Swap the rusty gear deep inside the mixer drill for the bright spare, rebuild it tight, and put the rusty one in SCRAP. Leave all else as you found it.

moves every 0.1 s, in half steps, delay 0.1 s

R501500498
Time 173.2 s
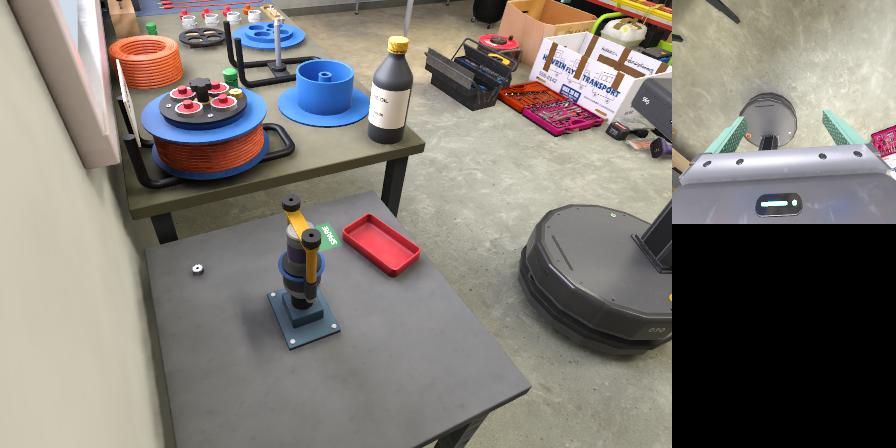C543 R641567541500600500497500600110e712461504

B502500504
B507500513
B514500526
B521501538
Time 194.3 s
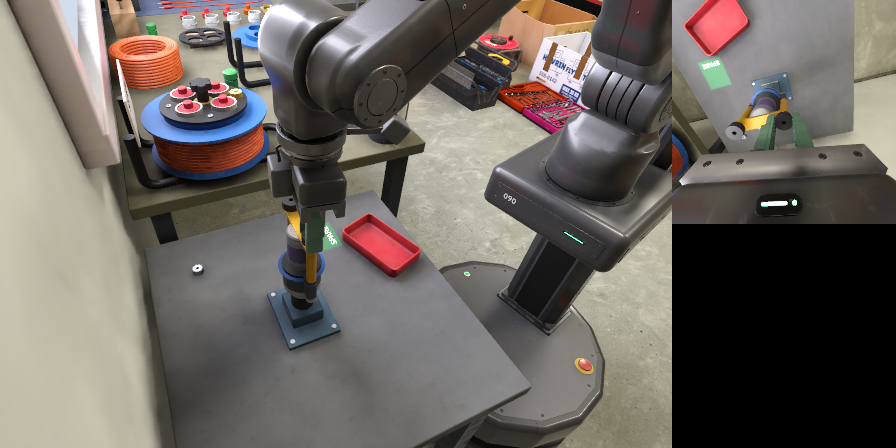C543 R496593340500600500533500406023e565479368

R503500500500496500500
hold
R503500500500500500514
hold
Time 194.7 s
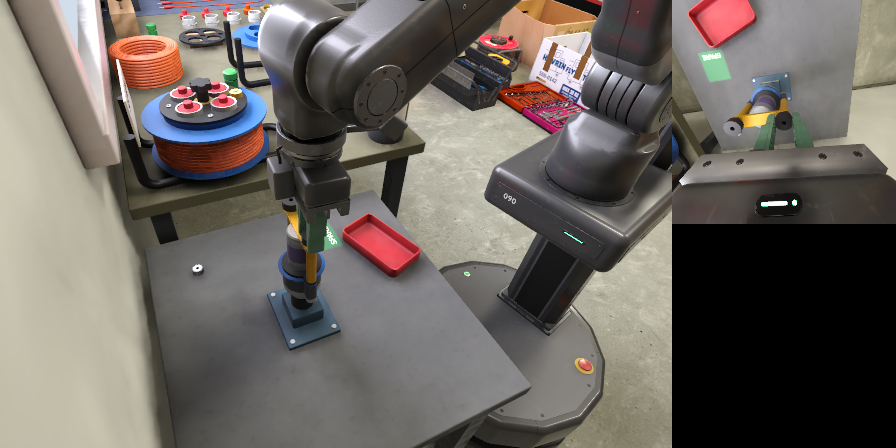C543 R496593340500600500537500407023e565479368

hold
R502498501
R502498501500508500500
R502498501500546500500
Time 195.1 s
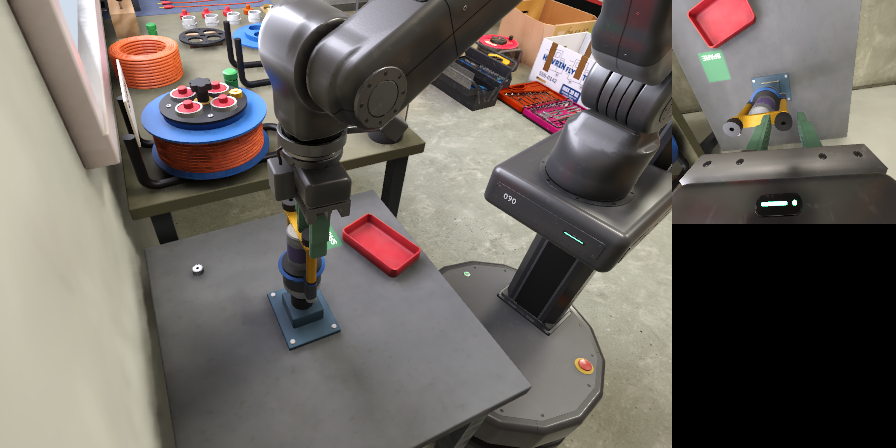C543 R496593340500600500536500407037e565479368

R502498501500588500500
R502498501500608500500
R502498501500610500500
R502498501500610500500
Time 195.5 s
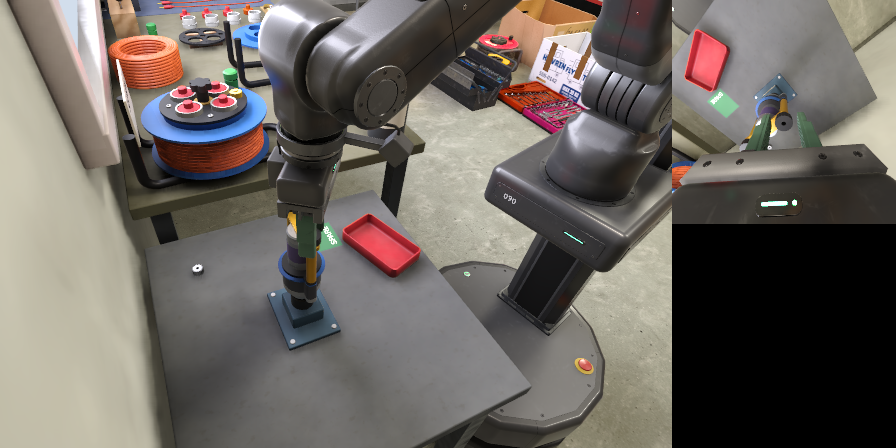C543 R496593340500600500473500404037e565479368

R502498501500610500500
R502498501500612500500
R502500501500612500500
R502500501500610500500
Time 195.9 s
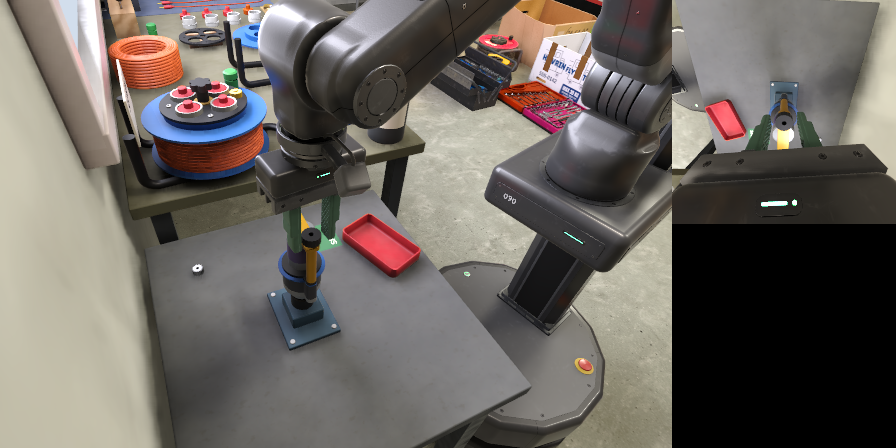C543 R496593341500600500410500456037e565479368

R502498501500610500500
R502498501500610500500
R502498501500610500500
R502500501500612500500
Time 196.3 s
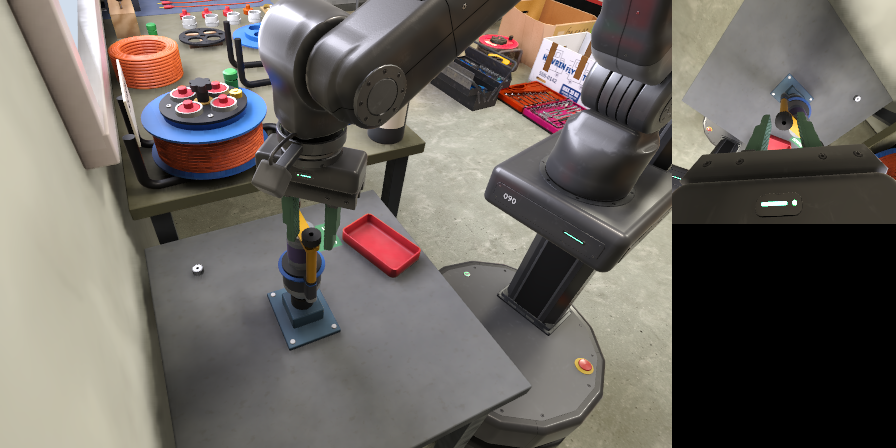C543 R496593341500600500407500537037e565479368

R503498500500612500500
R503498500500610500500
R502498501500610500500
R502500501500610500500
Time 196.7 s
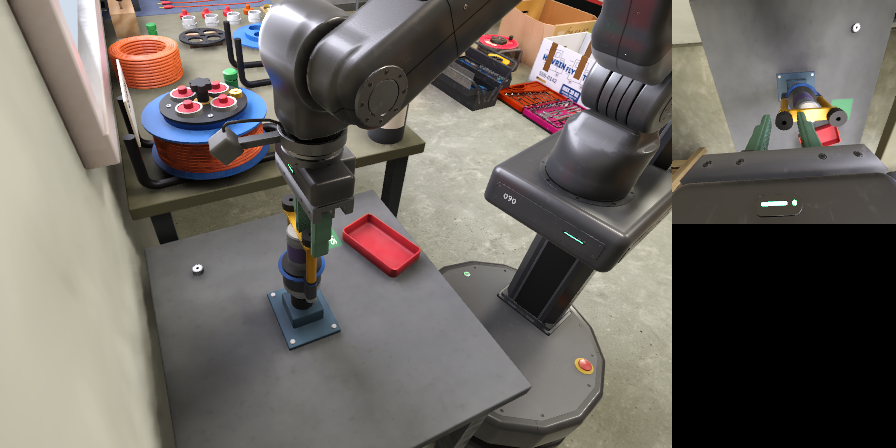C543 R496593341500600500465500594037e565479368

R500500500500610500500
R500498500500610500500
R502498501500612500500
R502498501499612502500
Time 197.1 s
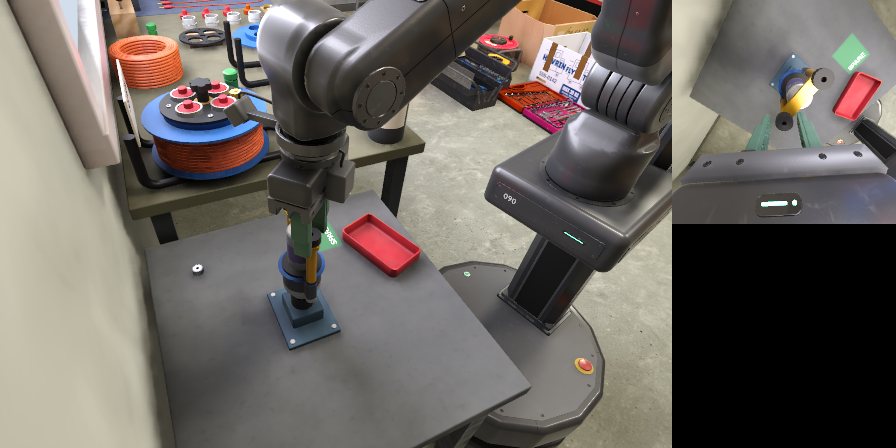C543 R496593340500600500546500589037e565479367

R502498501499610502500
R502498501500610500500
R502498501500610500500
R503500500500610500500
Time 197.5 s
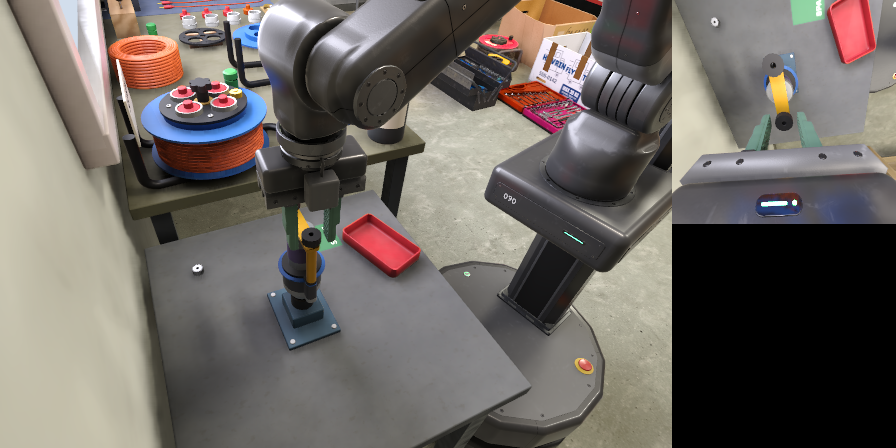C543 R496593341500600500597500525037e565479368

R503498500500612500500
R502498501500612500500
R502498501500602500500
R502500501500564500500
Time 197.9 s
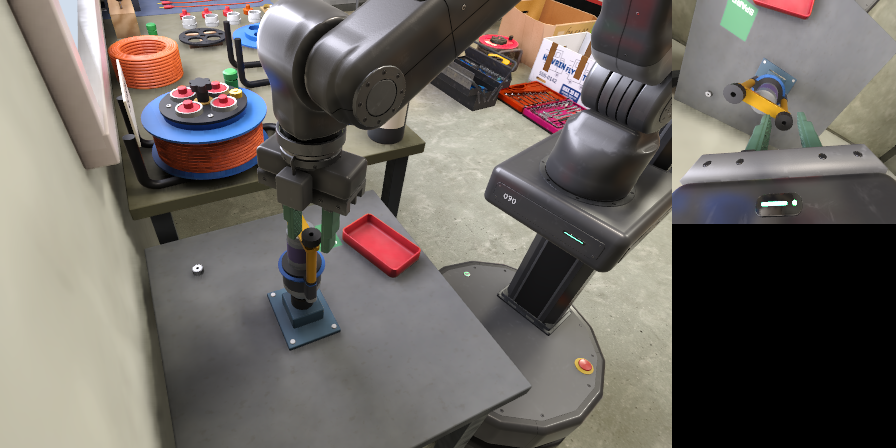C543 R496593341500600500584500445037e565479368

hold
R502498501499504502500
hold
hold
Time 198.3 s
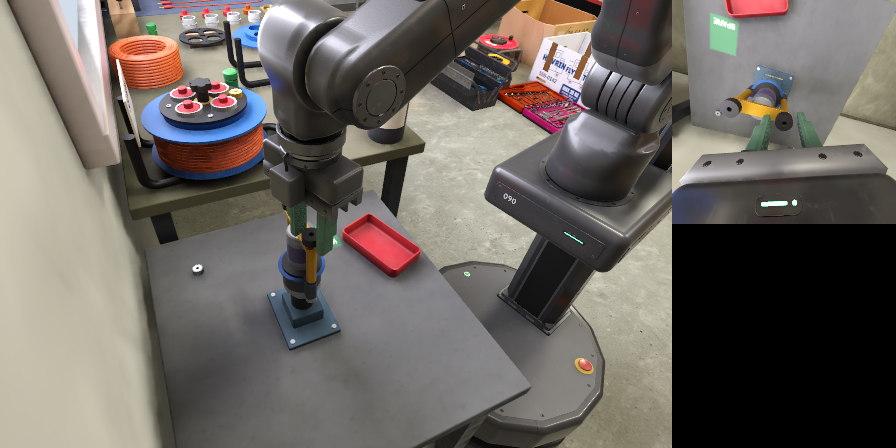C543 R496593341500600500572500430037e565479368

R502500501500498500463
hold
hold
hold
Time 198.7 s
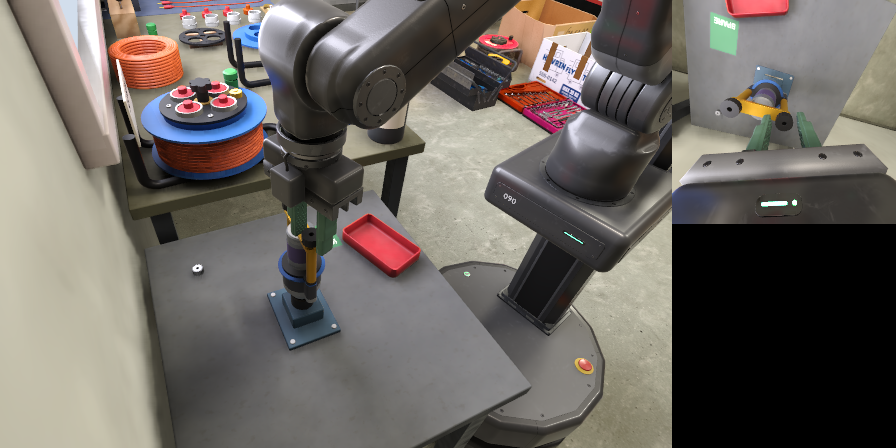C543 R496593341500600500572500431025e565479368

hold
hold
R502498501500494500500
R502498501500454500500
R502498501500412500500
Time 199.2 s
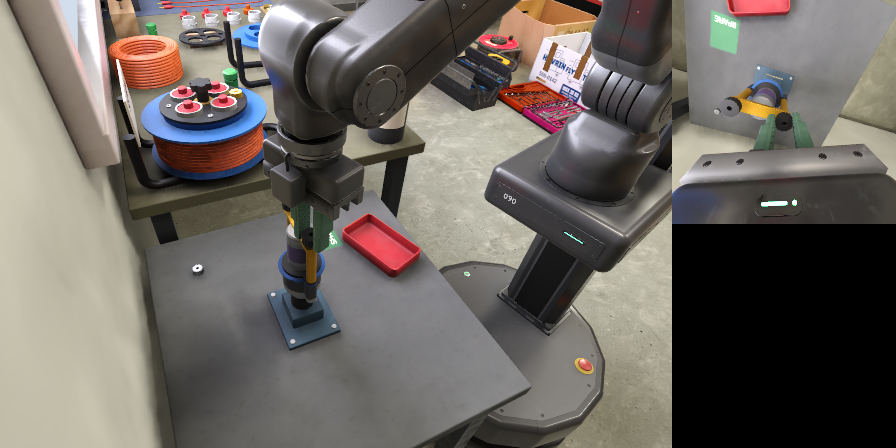C543 R496593341500600500576500436023e565479368

R502498501502394501500
R502498501502390501500
R503498500500388500500
R503498500500390500500
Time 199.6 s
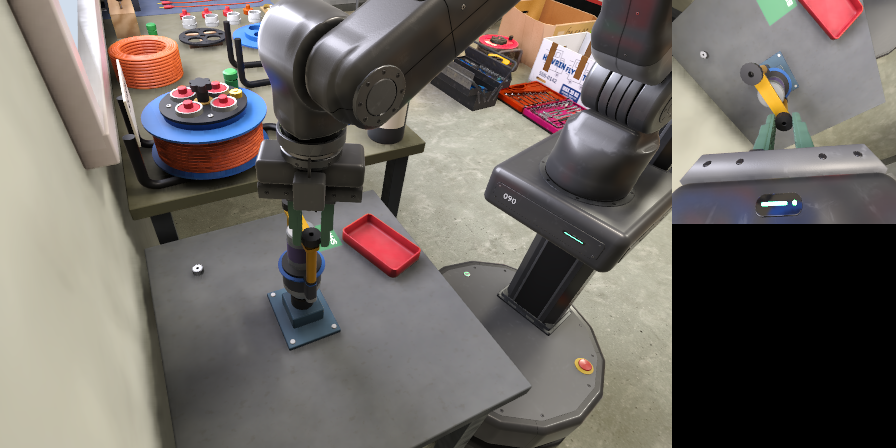C543 R496593341500600500600500510023e565479368

R503498500500390500500
R502498501500388500500
R502498501500388500500
R502498501500390500500
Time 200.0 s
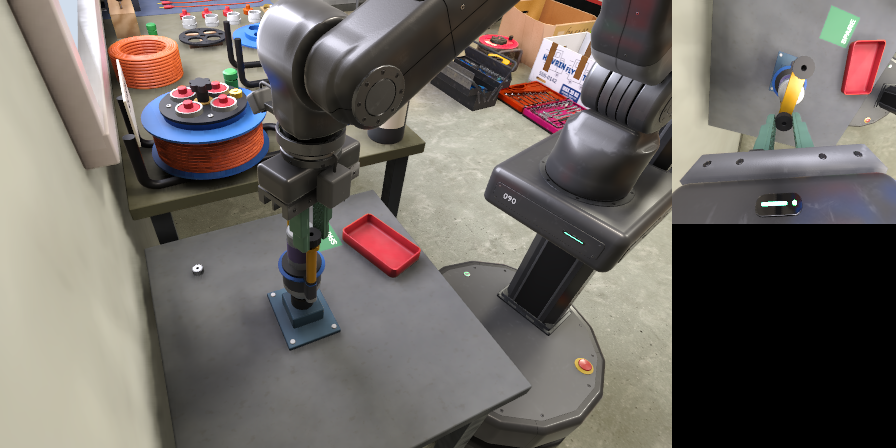C543 R496593341500600500559500581023e565479368

R503498500500390500500
R503498500500390500500
R503498500500390500500
R502498501499390502500
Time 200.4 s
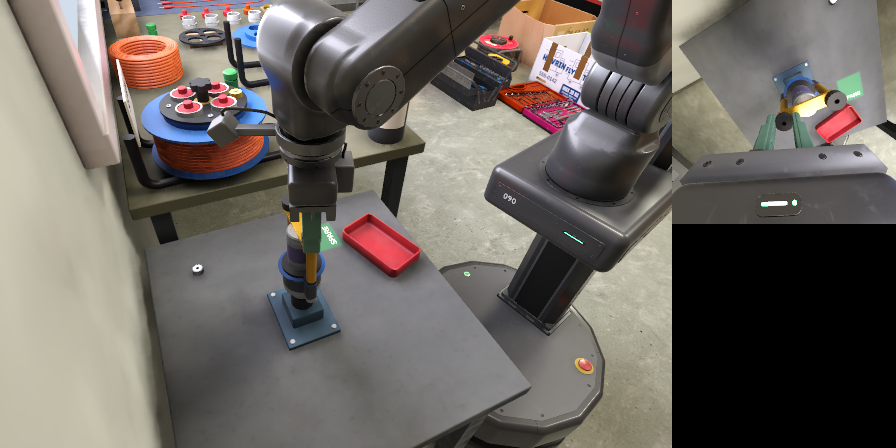C543 R496593341500600500480500598023e565479368

R502498501499388502500
R502498501500388500500
R502498501500390500500
R502498501500390500500
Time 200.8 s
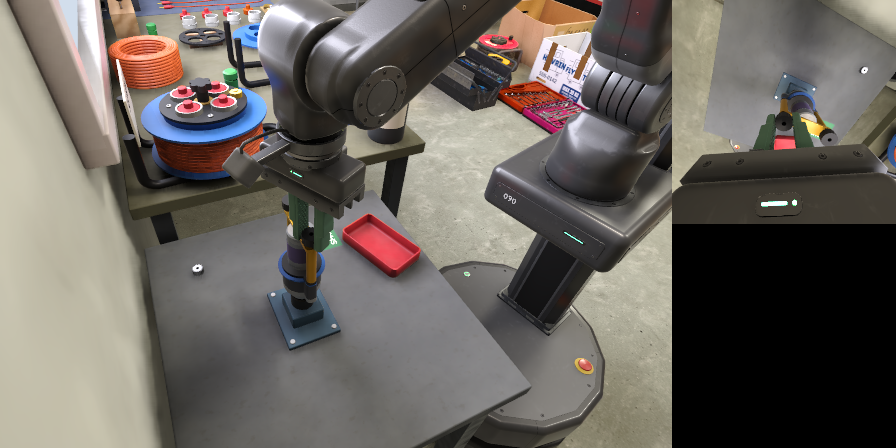C543 R496593340500600500414500551023e565479368

R502498501500390500500
R502498501500390500500
R502498501500388500500
R502498501500388500500
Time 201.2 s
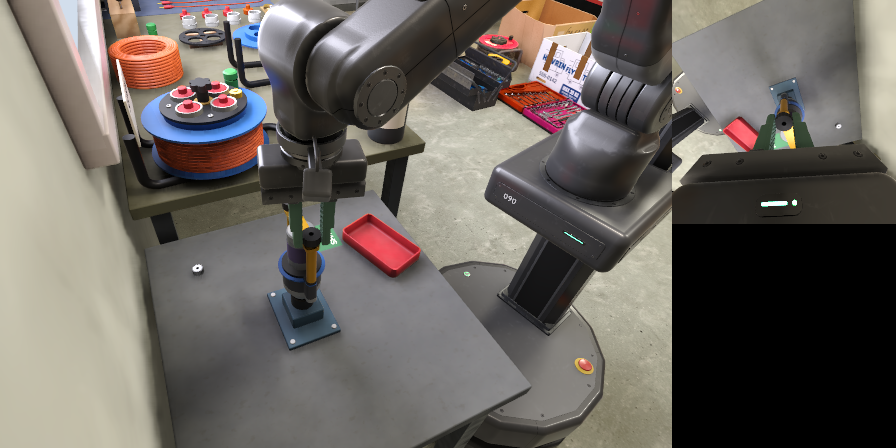C543 R496593340500600500404500471023e565479368

R502498501500390500500
R502498501500390500500
R502498501500390500500
R502498501500388500500
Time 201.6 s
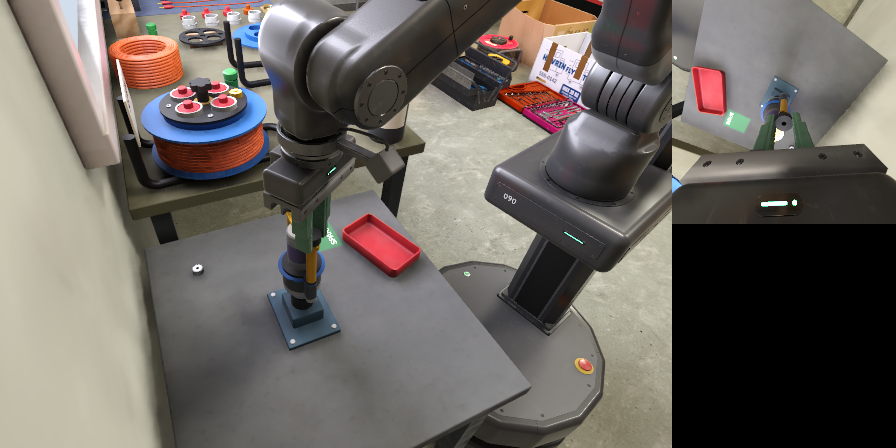C543 R496593340500600500458500409023e565479368

R502498501500388500500
R502498501500398500500
R502498501500436500500
hold
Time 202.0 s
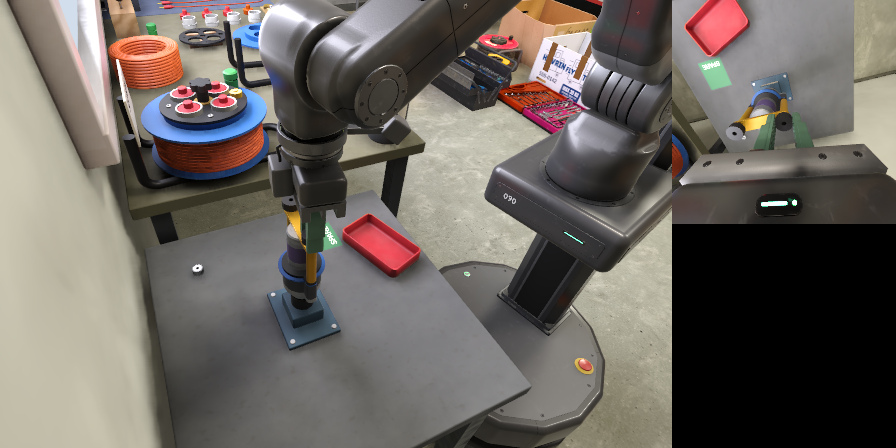C543 R496593341500600500533500406023e565479368

R502498501500496500500
hold
hold
R502498501500500500514
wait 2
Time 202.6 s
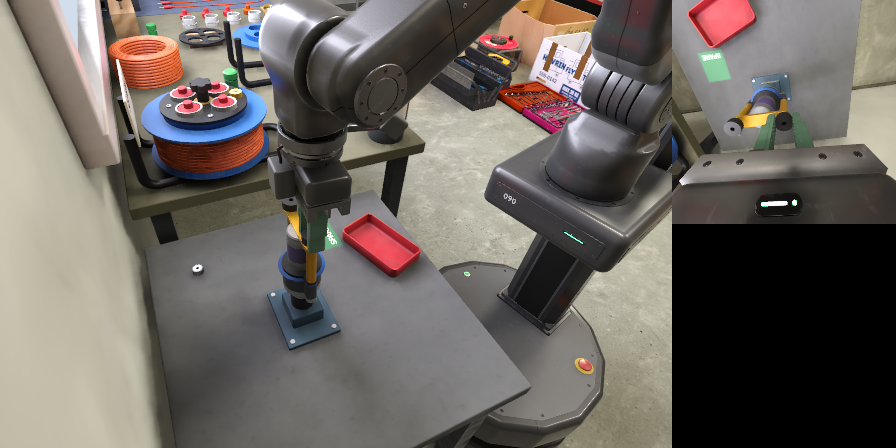C543 R496593341500600500537500407023e565479368

hold
R502498501500508500500
R502498501500548500500
R502498501500588500500
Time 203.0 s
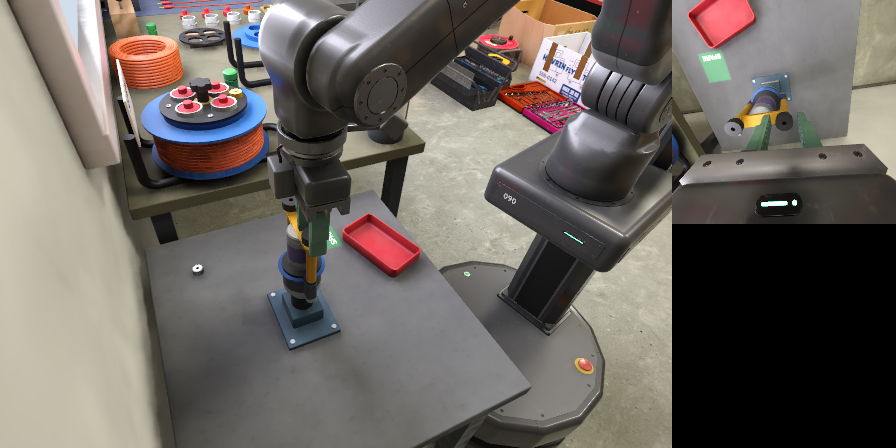C543 R496593341500600500535500406037e565479368

R503498500500606500500
R503500500500610500500
R502500501500612500500
R502498501500612500500
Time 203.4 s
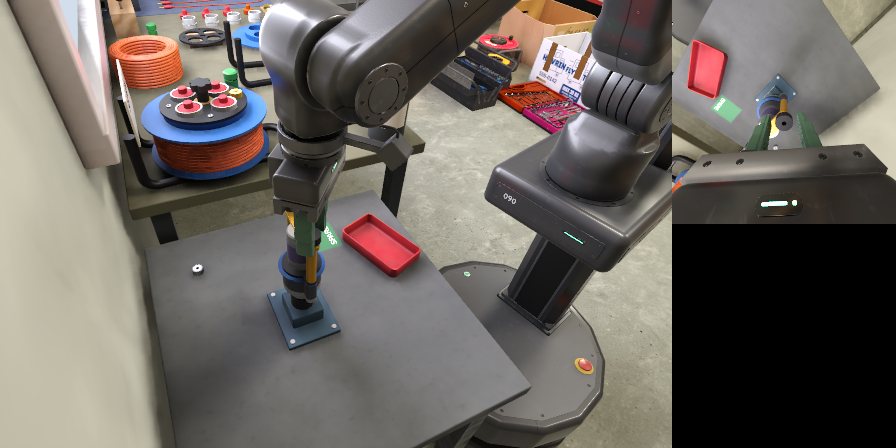C543 R496593341500600500463500407037e565479368

R502498501500610500500
R500498500500610500500
R500500500500610500500
R502500501500610500500
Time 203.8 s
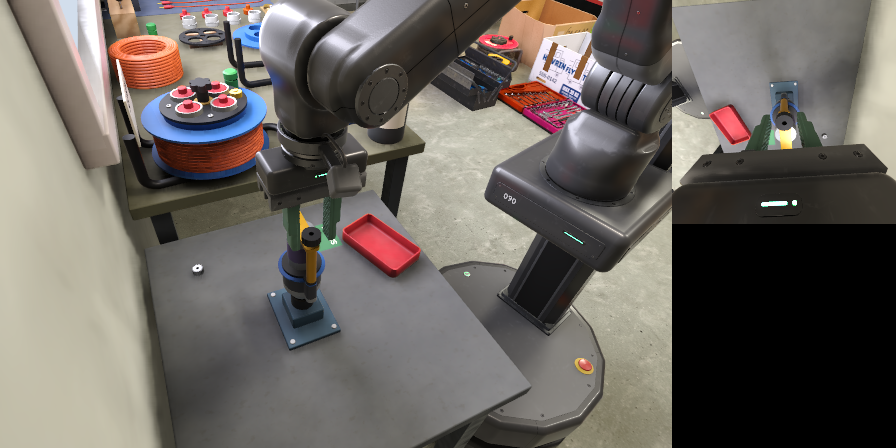C543 R496593341500600500406500465037e565479368

R503498500500612500500
R503498500500612500500
R502498501500610500500
R502498501500610500500
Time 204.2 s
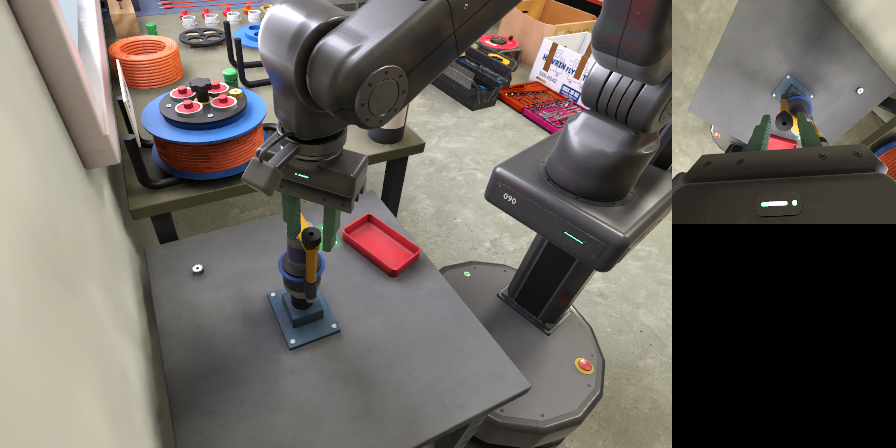C543 R496593340500600500412500547037e565479368

R502498501500610500500
R502498501500610500500
R502498501500612500500
R502500501499612502500
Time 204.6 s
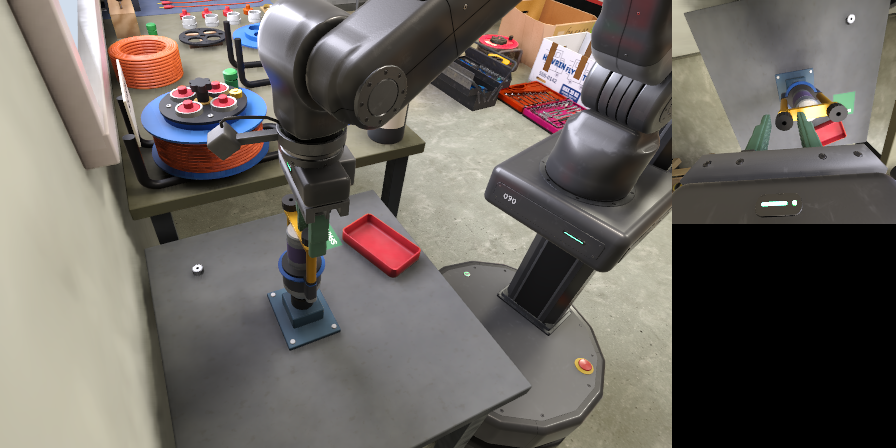C543 R496593340500600501475500597037e565479368

R502500501499610502500
R502498501500610500500
R502498501500610500500
R502498501500610500500
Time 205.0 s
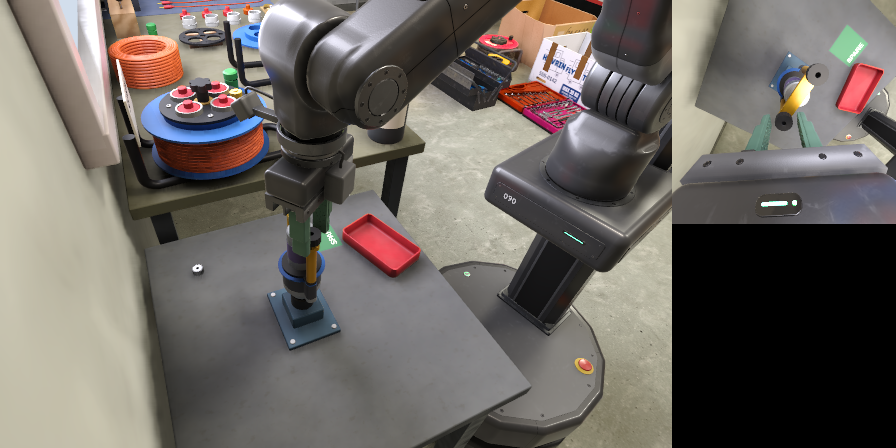C543 R496593341500600500555500583037e565479368

R503498500499610502500
R502498501499612502500
R502498501500612500500
R502498501500610500500
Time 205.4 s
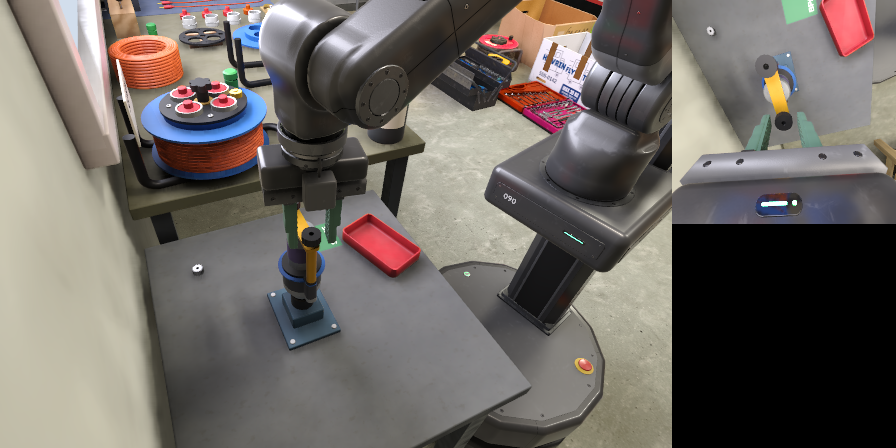C543 R496593341500600500599500515037e565479368

R503500500500610500500
R502498501500604500500
R502498501500564500500
R502498501499522502500
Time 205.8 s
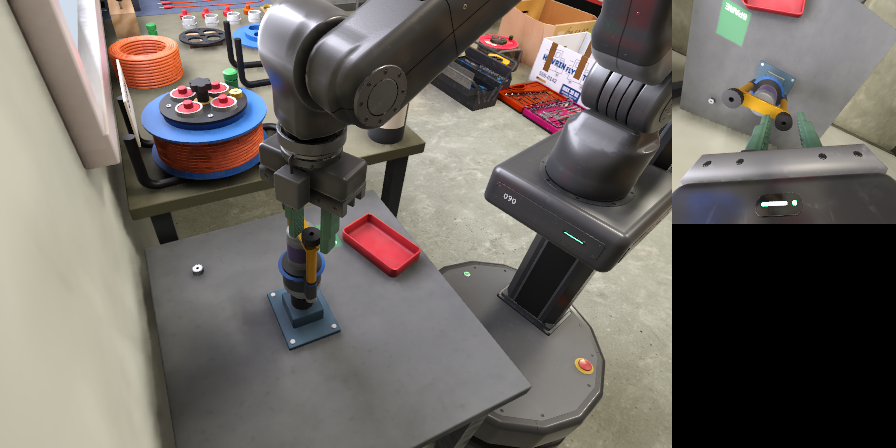C543 R496593341500600500578500438037e565479368

hold
R502500501500500500500
R500500500500500500463
hold
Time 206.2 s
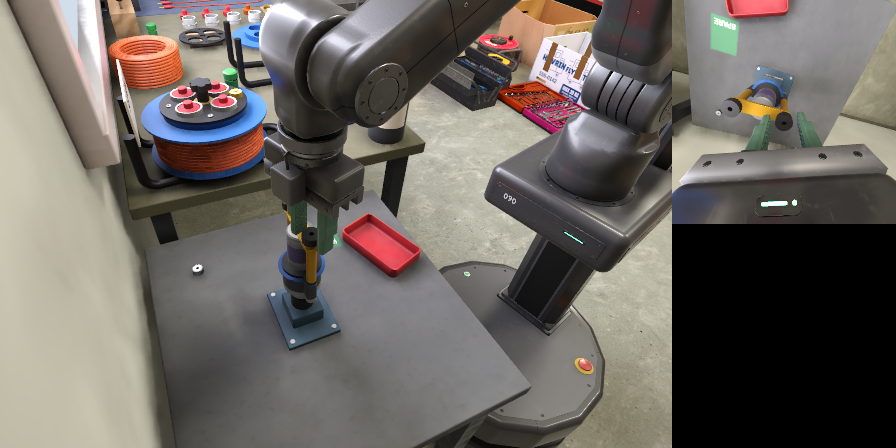C543 R496593341500600500572500430037e565479368

hold
hold
hold
hold
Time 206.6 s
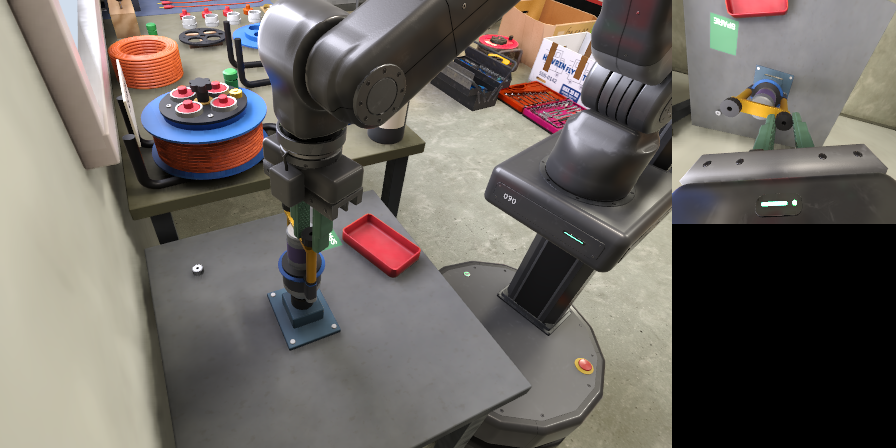C543 R496593340500600500572500430024e565479368

R502498501500492500500
R502498501500452500500
R502498501500412500500
R502498501500394500500
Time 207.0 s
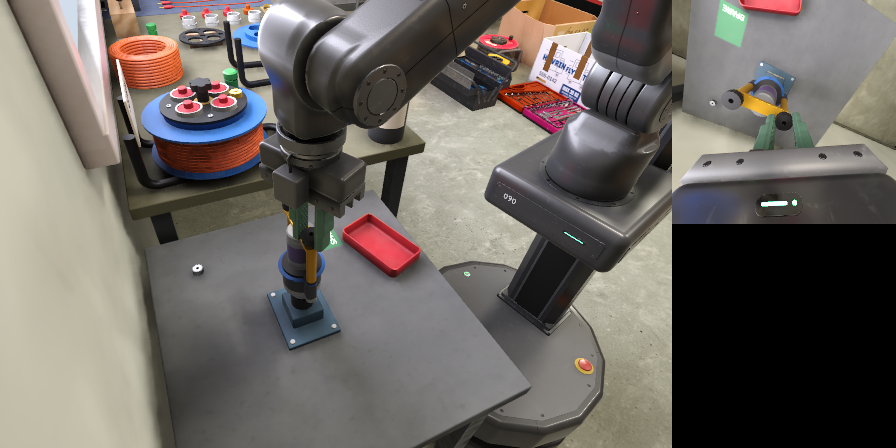C543 R496593340500600500587500450023e565479368

R502498501500390500500
R502498501500390500500
R502498501500390500500
R502498501500388500500
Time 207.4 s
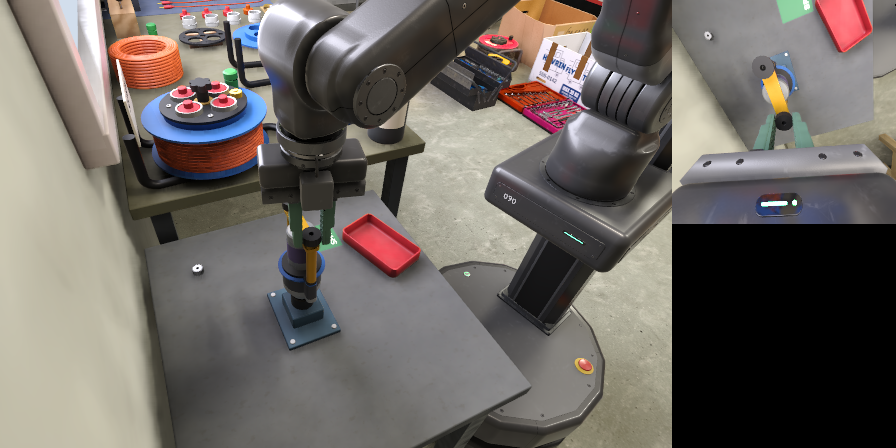C543 R496593340500600500595500530023e565479368

R502498501500388500500
R502498501500390500500
R502498501500390500500
R502498501500390500500
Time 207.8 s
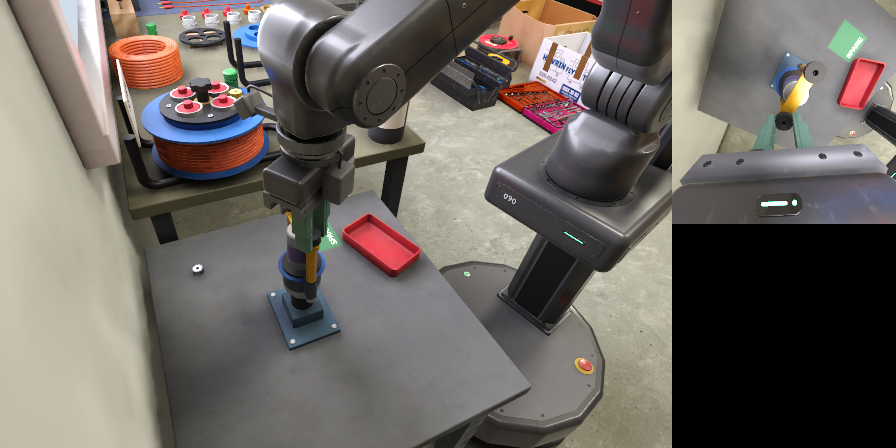C543 R496593340500600500542500591023e565479368

R502498501500390500500
R502498501500388500500
R502498501500388500500
R502498501500390500500
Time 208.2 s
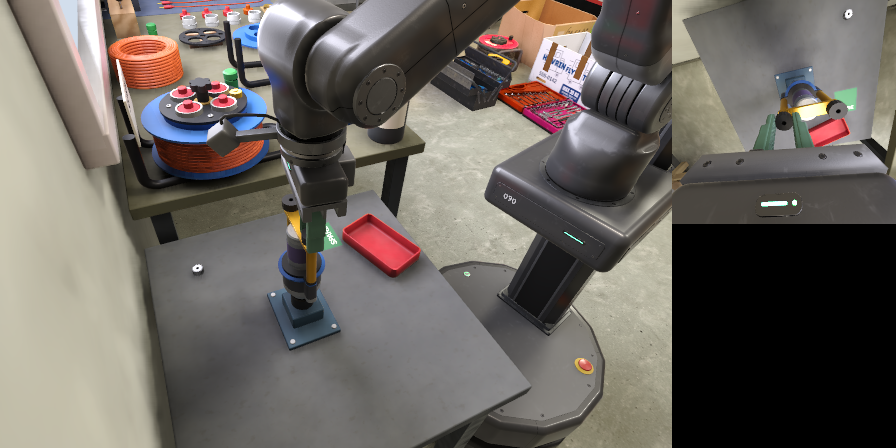C543 R496593341500600500460500592023e565479368

R502498501500390500500
R502498501500390500500
R502498501500390500500
R502498501500388500500
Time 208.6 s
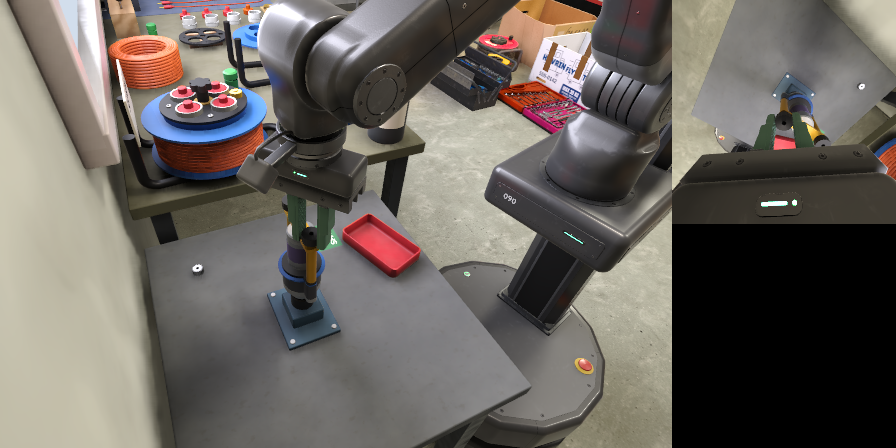C543 R496593341500600500405500532023e565479368

R502498501500388500500
R503498500500390500500
R503498500500390500500
R503498500500388500500
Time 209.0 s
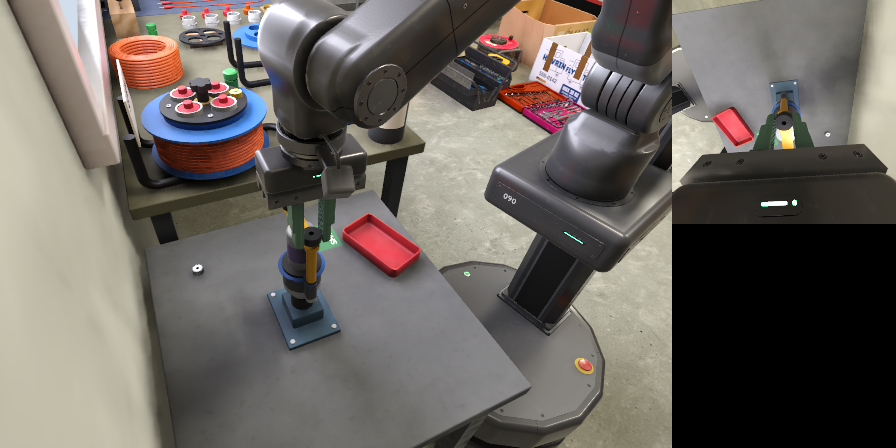C543 R496593341500600500413500451023e565479368

R503496500500388500500
R502496501500390500500
R502494501500390500500
R502494501500390500500
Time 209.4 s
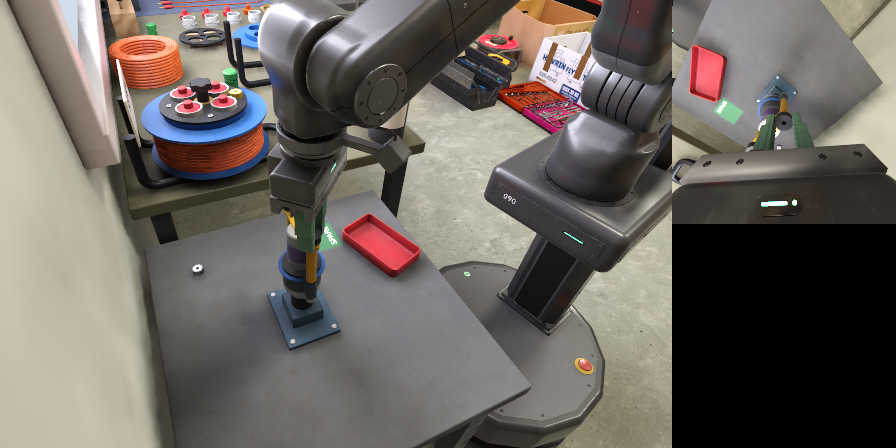C543 R496593341500600500478500403023e565479368

R503492500500396500500
R503492500500436500500
R502492501500478500500
hold
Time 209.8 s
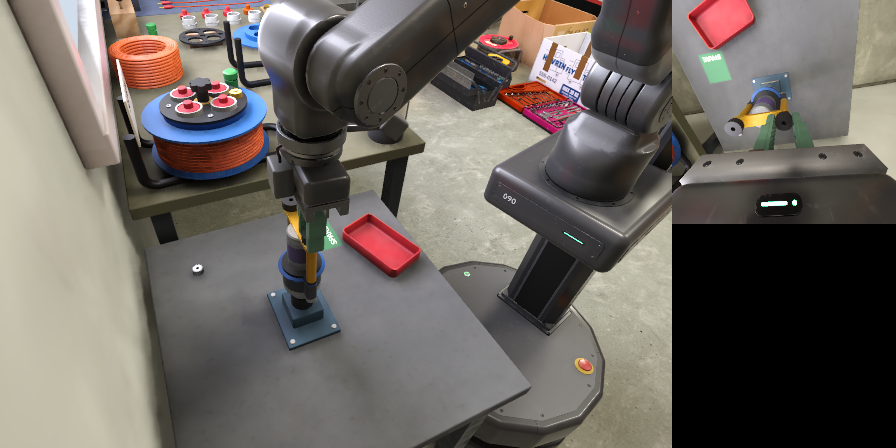C543 R496593341500600500536500407023e565479368

hold
R502492501500500500513
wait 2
R504494501
R503502500500508500500
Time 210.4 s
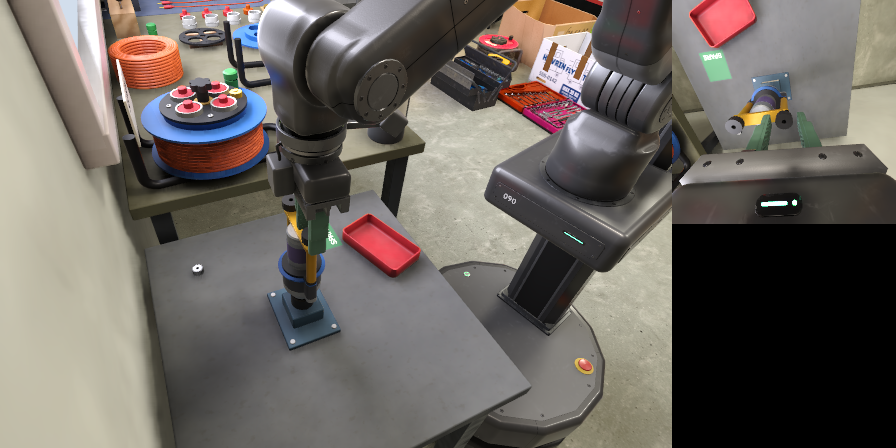C543 R496592341500600500537500407036e566478368

R502502501500546500500
R502502501500588500500
R502502501500606500500
R502502501500610500500
